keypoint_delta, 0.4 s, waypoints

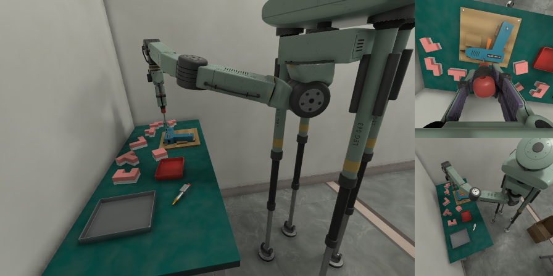R -244 198 937, 0 100 0, 28 1 -96, 31. Base. Camera 414, -3 41 91, 100 7 0

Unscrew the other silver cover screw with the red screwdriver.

R499501500531500489469499509 B500500500
